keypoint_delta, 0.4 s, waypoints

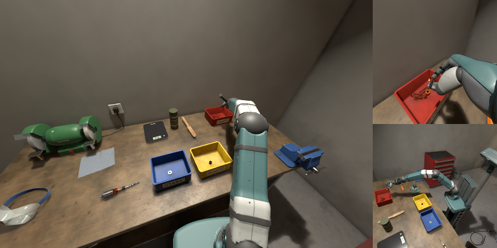R 284 510 844, -37 73 57, 77 -10 63, 3, tips 15 36 123, 15 63 125, 7 45 63. Base. Camera 1597, 0 64 77, 100 0 0

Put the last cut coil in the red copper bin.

R472516569499505490491505487t507543472i511451466m500500500 B500500500
